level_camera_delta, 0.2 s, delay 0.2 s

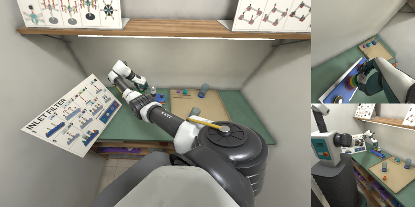R -102 538 585, 0 100 0, 98 0 22, 21, tips 12 28 124, 24 64 125, 6 64 125, -10 43 56, -22 41 51. Base. Head -38 50. Camera 669, 1 77 63, 100 -1 0

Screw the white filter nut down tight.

R500499500499499500486t501503500i500498500m500499500r500500500l500500500 B500500500
